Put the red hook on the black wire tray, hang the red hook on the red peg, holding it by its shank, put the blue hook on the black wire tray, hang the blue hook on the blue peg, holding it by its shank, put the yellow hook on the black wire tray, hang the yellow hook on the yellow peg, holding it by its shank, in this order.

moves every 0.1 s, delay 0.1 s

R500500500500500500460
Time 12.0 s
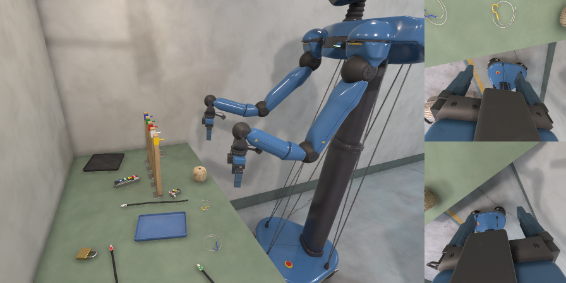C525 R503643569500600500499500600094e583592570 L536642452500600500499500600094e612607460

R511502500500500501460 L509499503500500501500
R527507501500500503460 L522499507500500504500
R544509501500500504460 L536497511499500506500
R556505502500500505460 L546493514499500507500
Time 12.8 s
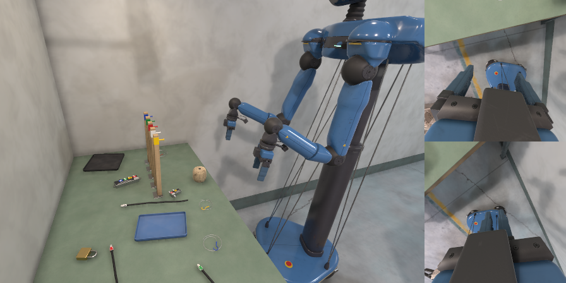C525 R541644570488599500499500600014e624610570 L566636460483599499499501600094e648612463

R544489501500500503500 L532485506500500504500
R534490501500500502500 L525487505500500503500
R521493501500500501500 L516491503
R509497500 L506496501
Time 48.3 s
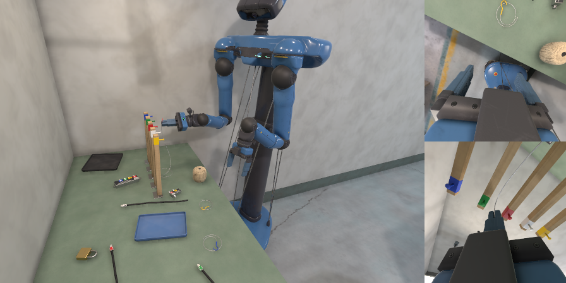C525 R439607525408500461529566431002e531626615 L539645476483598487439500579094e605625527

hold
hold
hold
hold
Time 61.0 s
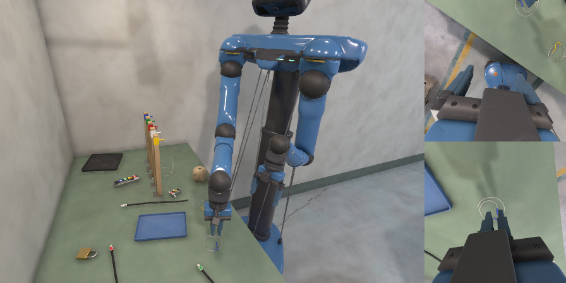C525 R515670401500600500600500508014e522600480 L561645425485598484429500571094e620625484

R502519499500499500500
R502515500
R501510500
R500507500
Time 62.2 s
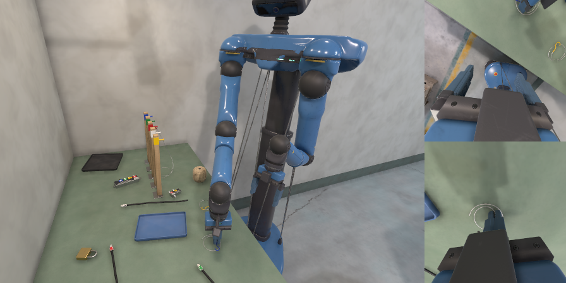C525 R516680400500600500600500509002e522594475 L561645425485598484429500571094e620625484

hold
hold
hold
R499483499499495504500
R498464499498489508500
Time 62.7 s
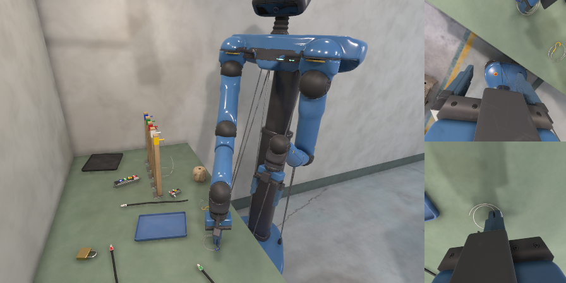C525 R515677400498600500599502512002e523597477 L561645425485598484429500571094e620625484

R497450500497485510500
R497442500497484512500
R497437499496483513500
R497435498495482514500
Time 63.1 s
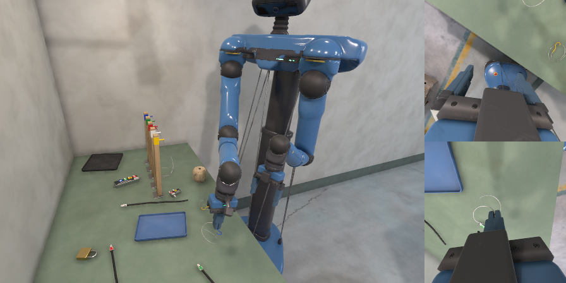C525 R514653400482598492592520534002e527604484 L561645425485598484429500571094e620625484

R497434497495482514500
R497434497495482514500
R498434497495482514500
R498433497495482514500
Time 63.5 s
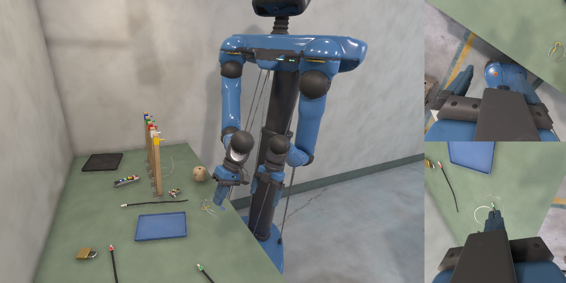C525 R513624399466591477573541555002e531604485 L561645425485598484429500571094e620625484

R498432497494482514500
R497433497494483514500
R493433499495483515500
R489435501495484516500
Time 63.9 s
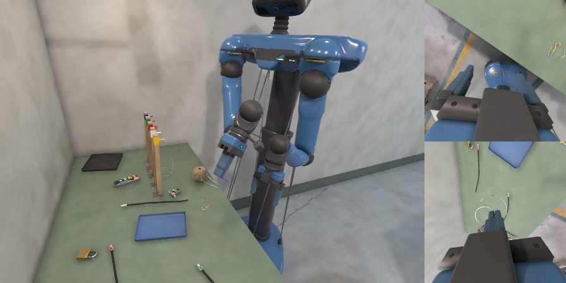C525 R511595398456580459545559567002e533601481 L561645425485598484429500571094e620625484

R480438505496485516500
R471443510497486516500
R461451515499487516500
R453461519500488516500
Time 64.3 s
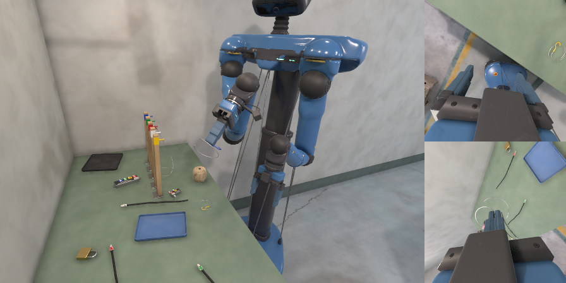C525 R499570402449567446514569571002e529598478 L561645425485598484429500571094e620625484

R447472522502488515500
R444482524504488514500
R442490525505489514500
R441495526506490514500
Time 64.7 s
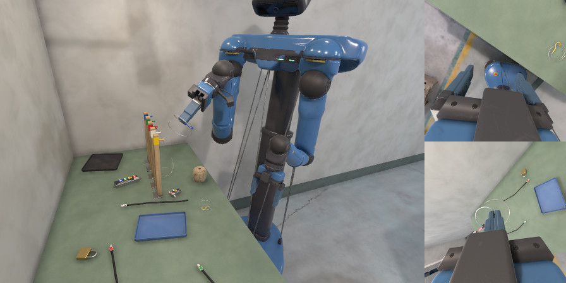C525 R475561413446559440486564575002e515599481 L561645425485598484429500571094e620625484

R441496526506490514500
R442497526506490514500
R442498526506490514500
R442497525506491514500
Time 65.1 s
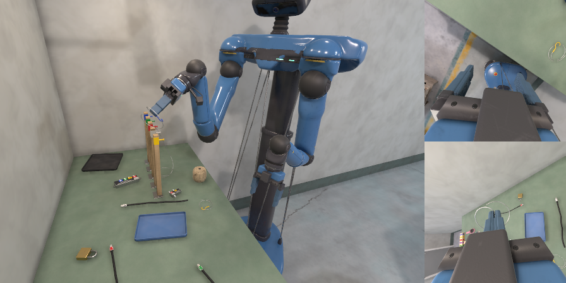C525 R450560425444553437462551577002e498602490 L561645425485598484429500571094e620625484

R446497524506491514500
R451498522506492512500
R460498518505494510500
R470498513503495508500
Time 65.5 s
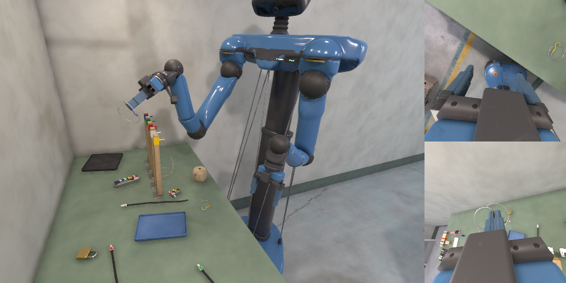C525 R428559435442549434445536575002e486602499 L561645425485598484429500571094e620625484

R484499507502497504500
R495499503
hold
hold
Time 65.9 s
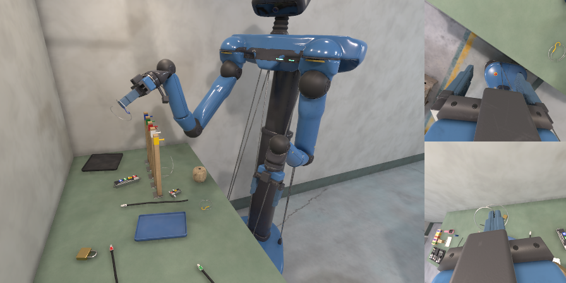C525 R424559438442548434441532574002e483602501 L561645425485598484429500571094e620625484

hold
hold
B499499500
B497494501
B493486502
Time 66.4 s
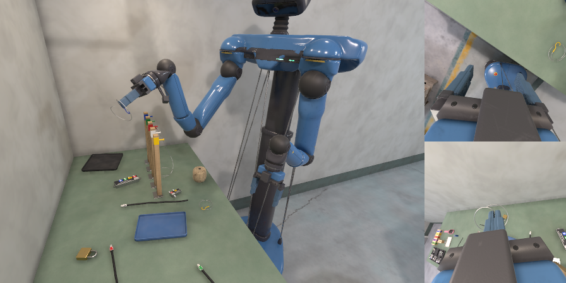C525 R424559438442548434442532574002e483602502 L561645425485598485429500571094e620625485

B489477502
B485470502
R498499506 B482465503
B480461504
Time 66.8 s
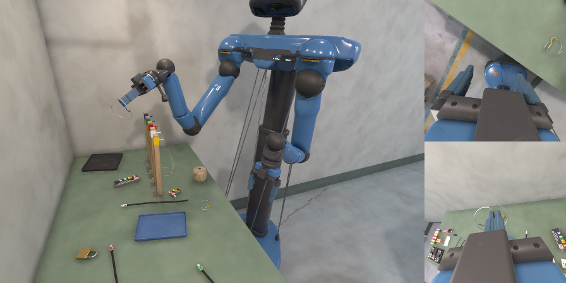C525 R421559448443548434441532574002e479602514 L558646436485598485429500570094e616625498

B479458504
B478457505
B478457505
B479459504
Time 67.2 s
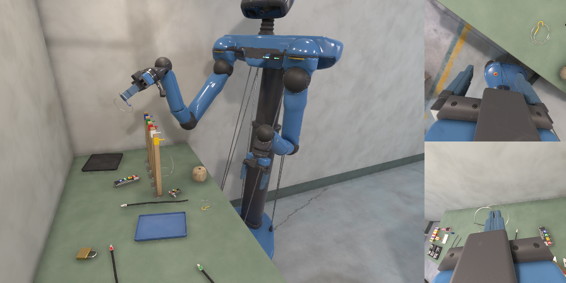C525 R415559466444548433440532573002e472602533 L553645456485598484428500569094e609625519

B481462503
B483466503
B486472503
B490480502
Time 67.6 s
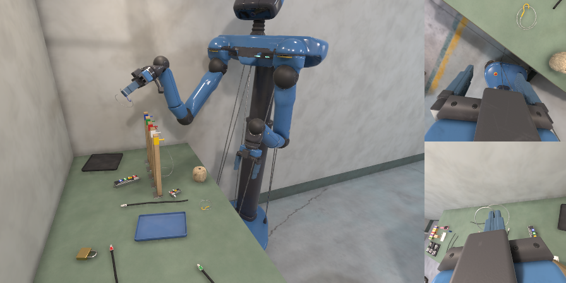C525 R410559482445548432439533572002e467602548 L547645473485598484427500568094e604625535

B494488501
B497495501
hold
hold
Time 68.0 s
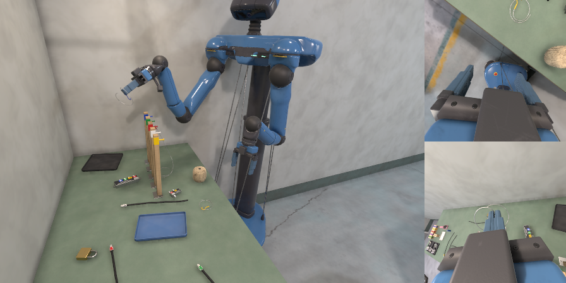C525 R409559486445548432439533572002e466602551 L546645478485598484427500568094e603625539

hold
hold
hold
R491512510503498498500
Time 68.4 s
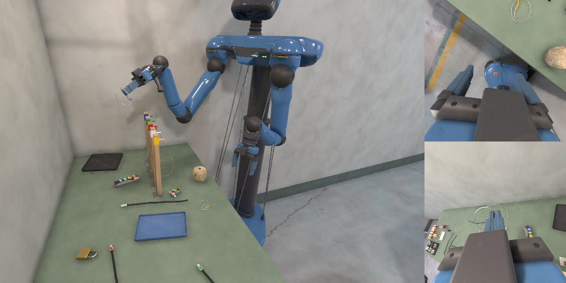C525 R409559485445548432439532572002e466602551 L546645477485598484427500568094e603625539

R482525518508496495500
R474535524511494493500
R469540529512494492500
R467543532512494492500
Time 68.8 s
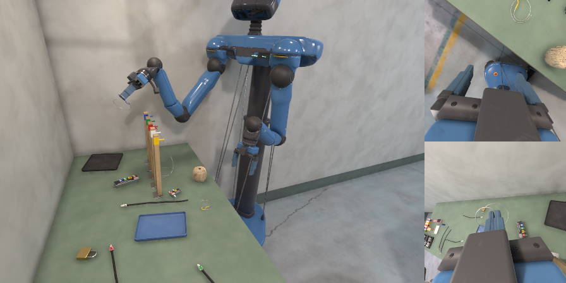C525 R402568492452558434437529572002e462603557 L546645477485598484427500568094e603625539

R468543533512493492500
R469542533512493492500
R468541533512494493500
R467541532512494493500
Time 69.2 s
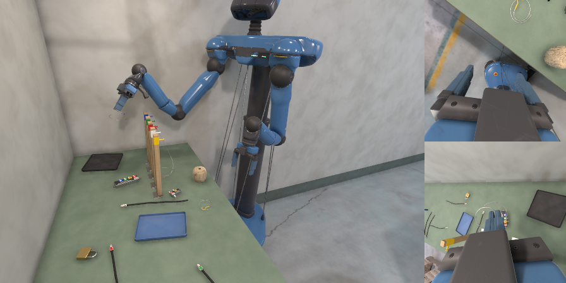C525 R386590509469576443433524570002e453602569 L546645477485598484427500568094e603625539

R466540532511495494500
R466540532509496497500
R467543532507498499500
R469545530506500502500
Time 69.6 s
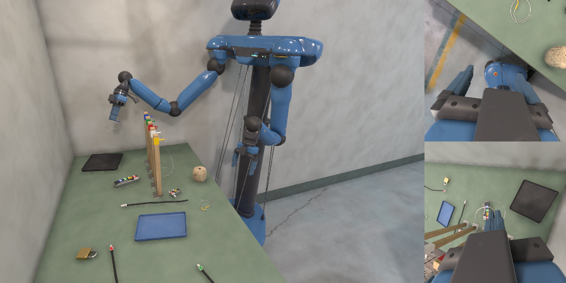C525 R372608523479586453429520568002e448599575 L546645477485598484427500568094e603625539

R471547528505501504500
R473549525505501505500
R474551522505501506500
R478555518504502506500
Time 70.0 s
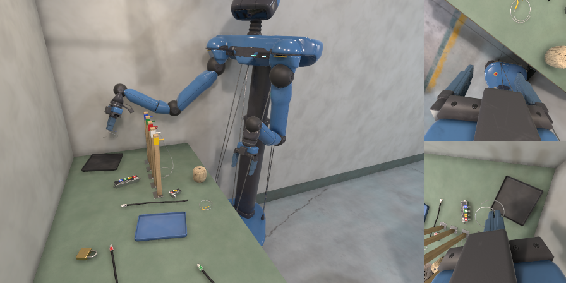C525 R361627534476588459429513569002e448601579 L546645477485598484427500568094e603625539

R482557515503502506500
R486554511503502506500
R491550508503502505500
R495542504
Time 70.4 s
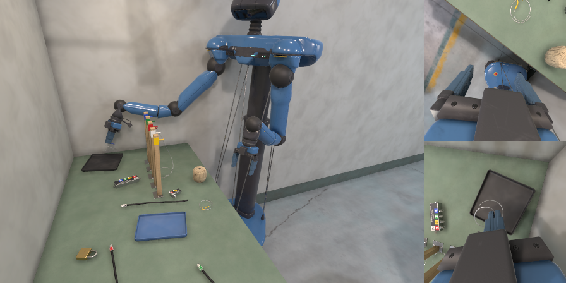C525 R353651541469588465429504571002e449602582 L546645477485598484427500568094e603625539

R498532501
R499517500500500502500
R500505500
hold
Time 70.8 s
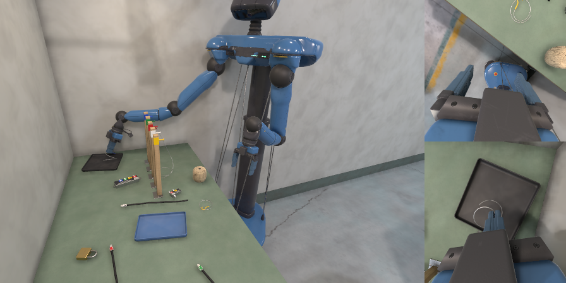C525 R351666543466588466430500571002e448602582 L546645477485598484427500568094e603625539

hold
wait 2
R500499499
hold
R500499499
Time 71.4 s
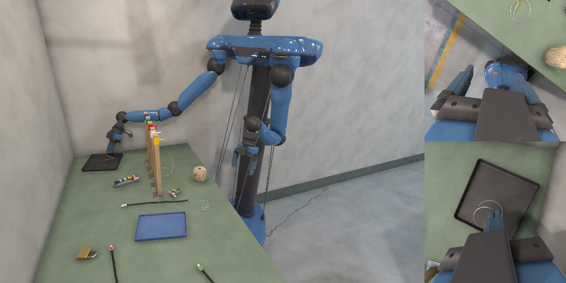C525 R352665542466588466430500571002e448602581 L546645477485598484427500568094e603625539

hold
hold
R505508501
R509516502
R508517501
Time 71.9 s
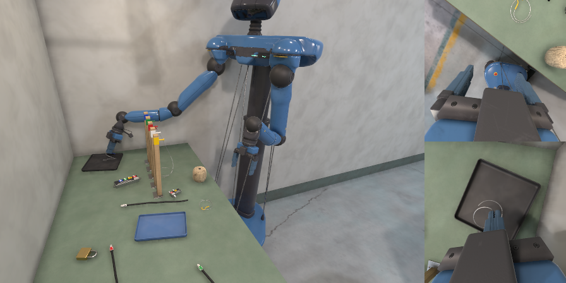C525 R353668542466588466430500571002e450603582 L546645477485598484427500568094e603625539

R504514501
R502512501
R501509500500501500512
R500504500
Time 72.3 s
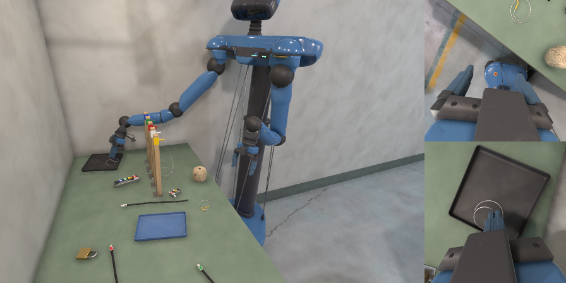C525 R355673543466588466430500571002e450604582 L546645477485598484427500568094e603625539

hold
hold
hold
R500500500
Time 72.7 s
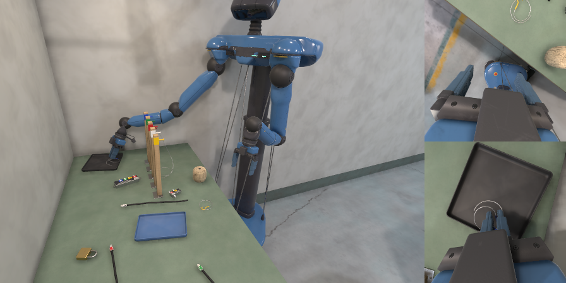C525 R355675543466588466430500572014e450604582 L546645477485598484427500568094e603625539

R500499500
R500492500
R500485500
R501477500
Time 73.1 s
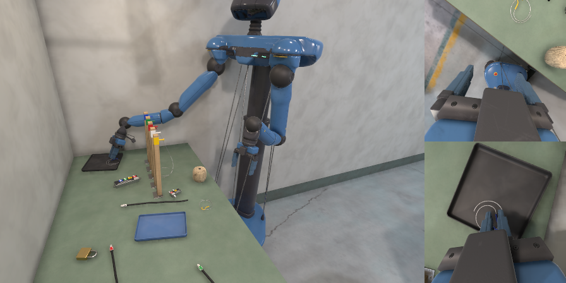C525 R355672543465588466430500572014e451604582 L546645477485598484427500568094e603625539

R501474500
R500483500
R500494500
hold
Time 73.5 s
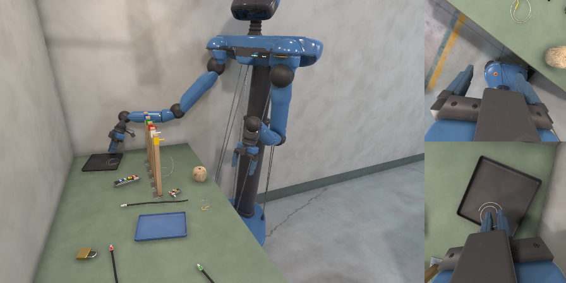C525 R355664543465588466430500572014e452606582 L546645477485598484427500568094e603625539

hold
hold
hold
R498511499500502500500
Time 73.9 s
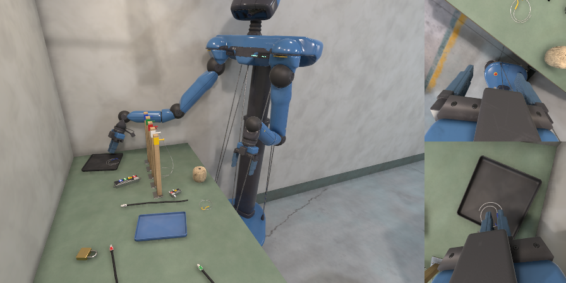C525 R355664543466588466430500572014e452606582 L546645477485598484427500568094e603625539

R496523497500505500500
R496525497500505500500
R498521499500504500500
R499515500
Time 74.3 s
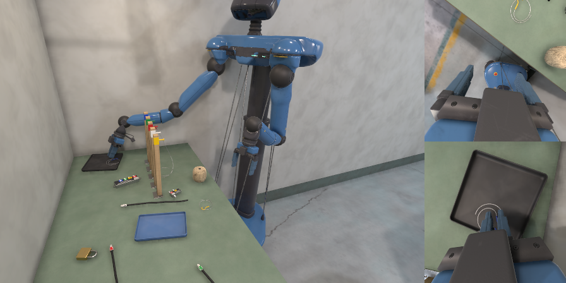C525 R353673542464588469435500576014e450603581 L546645477485598484427500568094e603625539

R500510500500501500500
R500506500
R500503500
hold
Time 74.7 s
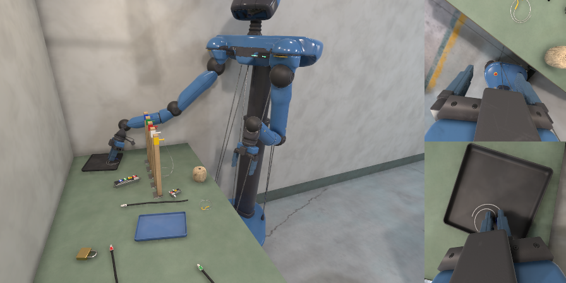C525 R353677542463588469436500577014e448601580 L546645477485598484427500568094e603625539

R500502500
R500502500500500500486
hold
hold
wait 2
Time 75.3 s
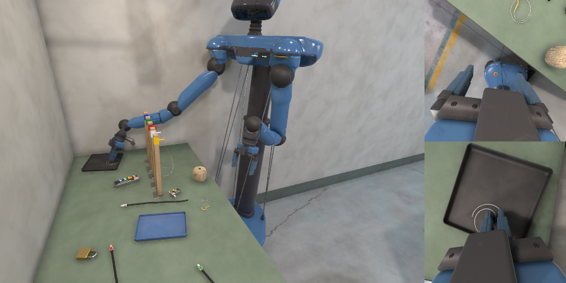C525 R353677542463588469436500577004e448601580 L546645477485598484427500568094e603625539

hold
hold
hold
R500484500502496502500
R500464500505491504500
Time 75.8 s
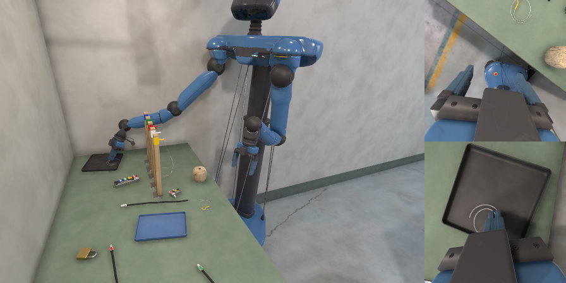C525 R353675542463588469434498575002e450603580 L546645477485598484427500568094e603625539

R500448500507487506500
R500440500509485507500
R500436501510485508500
R499435501510485509500
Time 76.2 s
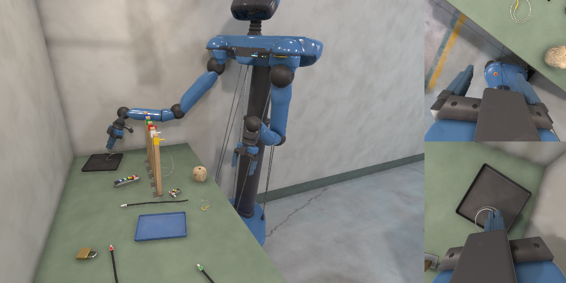C525 R353654542460587472423484561002e453606581 L546645477485598484427500568094e603625539

R498435501511485509500
R498435502512486509500
R498434502514488510500
R498434502516490510500
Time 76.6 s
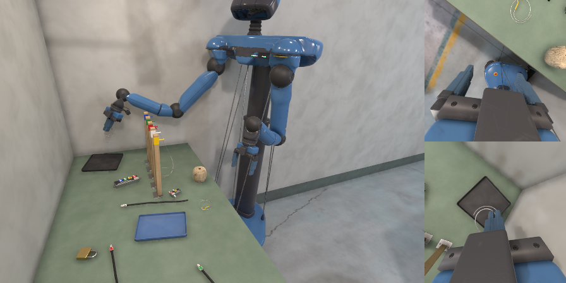C525 R352622543452586480415462537002e450603578 L546645477485598484427500568094e603625539

R499433502519491511500
R500433503522493512500
R504434504523494513500
R511435505523495513500
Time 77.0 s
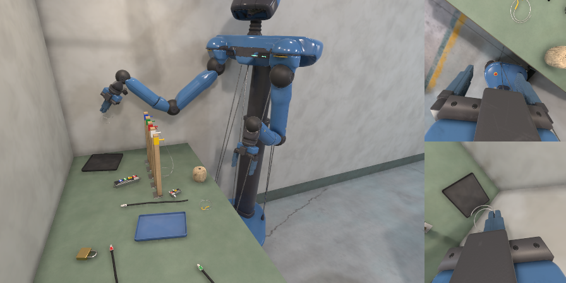C525 R353593544440580499421440511002e446596570 L546645477485598484427500568094e603625539

R522438506524496513500
R532443508525497513500
R543453509525498512500
R552463509525498512500
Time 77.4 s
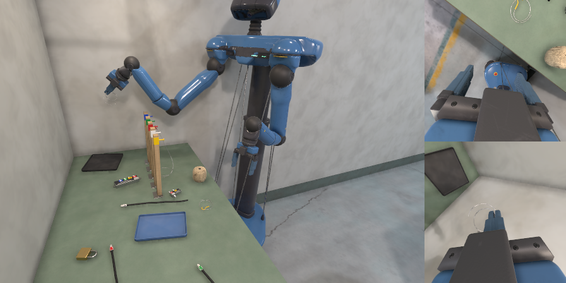C525 R366569547426564522433428483002e451595560 L546645477485598484427500568094e603625539

R558474509525497512500
R561484510525497511500
R562490511525498510500
R563494510525498510500
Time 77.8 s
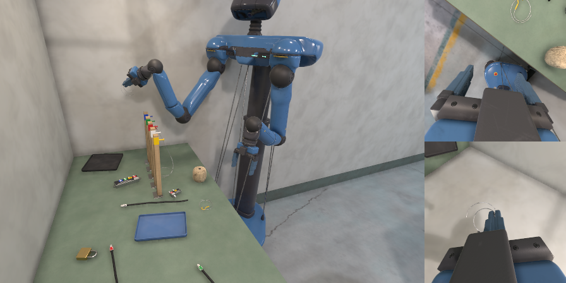C525 R392561550416540537446430453002e469607556 L546645477485598484427500568094e603625539

R563497509525497510500
R563501508524495509500
R560510506524494508500
R556521503524492507500
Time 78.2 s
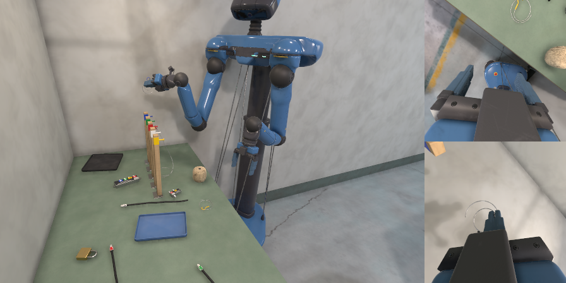C525 R420562552409514540459447426002e494621567 L546645477485598484427500568094e603625539

R544535499523489505500
R531548496523485503500
R515555493521479500500
R503558491518475496500
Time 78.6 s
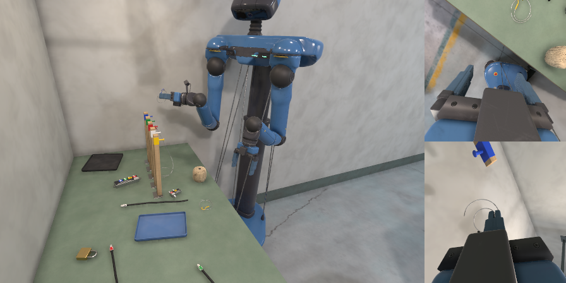C525 R434581550402500520481475405002e511628601 L546645477485598484427500568094e603625539

R495557489516473493500
R492553487514472491500
R493548488512474490500
R495542490509476490500
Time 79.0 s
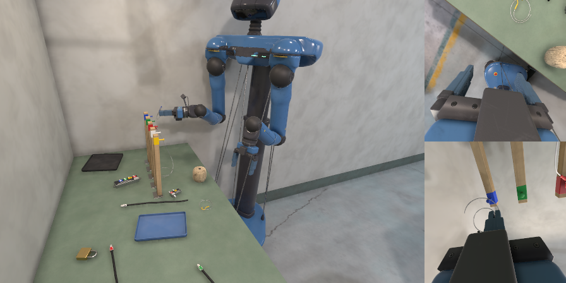C525 R431602546401510486513494401002e520624620 L546645478485598484427500568094e603625539

R497532493507480492500
R498521495505485494500
R499511497502492497500
hold
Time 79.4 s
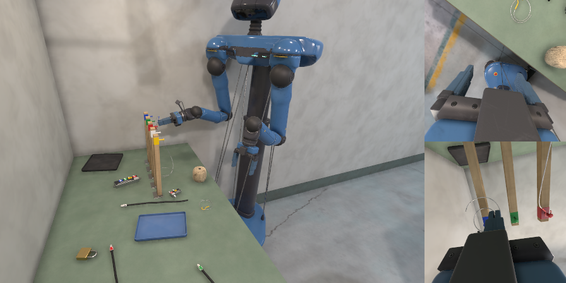C525 R430614543410523462538500408002e533620624 L546645477485598484427500568094e603625539

R500501500500499500500
hold
hold
hold
hold
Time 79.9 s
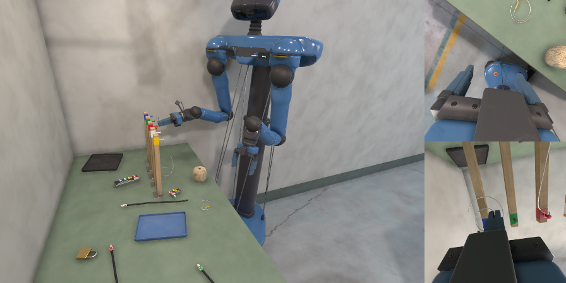C525 R430615543410523462539500408002e534620624 L546645477485598484427500568094e603625539

R490497501
R481494502
R480494502
R483495500
